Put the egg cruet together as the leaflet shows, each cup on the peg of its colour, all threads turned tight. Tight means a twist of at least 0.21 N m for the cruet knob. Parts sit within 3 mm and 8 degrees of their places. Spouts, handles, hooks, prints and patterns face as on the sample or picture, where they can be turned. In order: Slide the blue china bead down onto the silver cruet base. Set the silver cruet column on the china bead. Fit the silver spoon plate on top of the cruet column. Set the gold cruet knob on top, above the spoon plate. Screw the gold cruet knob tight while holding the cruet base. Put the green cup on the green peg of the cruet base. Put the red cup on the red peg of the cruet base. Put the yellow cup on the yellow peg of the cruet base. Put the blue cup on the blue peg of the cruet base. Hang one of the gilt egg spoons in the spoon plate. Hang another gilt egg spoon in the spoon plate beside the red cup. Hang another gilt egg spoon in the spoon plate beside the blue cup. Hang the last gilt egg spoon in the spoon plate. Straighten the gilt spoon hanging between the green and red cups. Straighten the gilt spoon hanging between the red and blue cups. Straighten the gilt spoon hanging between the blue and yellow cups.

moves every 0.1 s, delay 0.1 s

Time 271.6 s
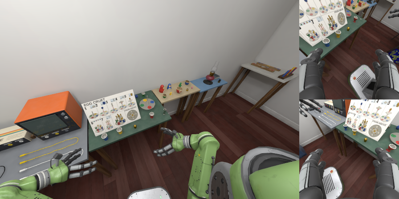C544 R518653318422557528534501594126t518426647i518574647m482574647r482426647e542653236 L415654294548562562586481452126t518574647i518426647m482426647r482574647e459623233

hold
Le499504500
Re501502502 Le498512500
Re500500501 Le498516501
R500499499e500498499 L500499499e498516501
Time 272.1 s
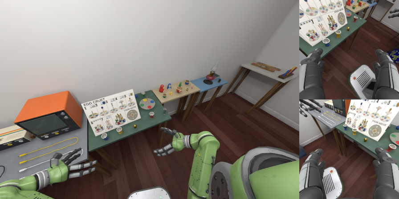C544 R518653318422557528534501594126t518426647i518574647m482574647r482426647e543653237 L415653294548562562586481452126t518574647i518426647m482426647r482574647e458625233

R500500501t500503500i500498500m500498500r500502500e500498500 L500498500t500497500i500503500m500503500r500497500e497513501
R500500510500500499500t500508500i500492500m500492500r500508500 L499490507499497501500t500492500i500509500m500509500r500491500
R500501521t500512500i500488500m500488500r500512500 L497481515498494502500t500488500i500512500m500512500r500488500
R501503534499501497500t500510500i500489500m500489500r500511500 L496470525497488503500t500489500i500511500m500511500r500489500
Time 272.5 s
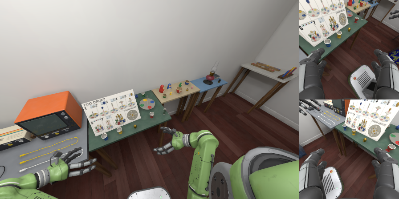C544 R518653321423557527534501594120t518432647i518568647m482568647r482432647e544653238 L415651296545563563587482455120t518568647i518432647m482432647r482568647e457631234

R501503543498502496500t500508499i500490499m500490499r500511499 L495463532496483504500t500492500i500511500m500511500r500489500
R500503549498502494500t500506500i500489500m500489500r500511500 L494459536495479506500t500494500i500511500m500511500r500489500
R500500500500500500500t500505500i500489500m500489500r500511500 L500500500500500500500t500495500i500511500m500511500r500489500
Rt500506500i500488500m500488500r500512500 Lt500495500i500511500m500511500r500489500
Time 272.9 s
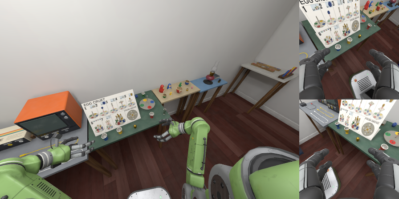C544 R518655338426562527535501594095t518443647i518554647m482554647r482446647e549653254 L412637308527570567596486476095t518557647i518446647m482446647r482554647e453633233

Rt500507500i500489500m500489500r500511500 L501510486t500493500i500511500m500511500r500489500
Rt500508500i500489500m500489500r500511500 Lt500492500i500511500m500511500r500489500
Rt500508500i500488500m500488500r500511500 Lt500491500i500512500m500512500r500488500
Rt500509500i500495500m500495500r500505500 Lt500491500i500512500m500512500r500488500
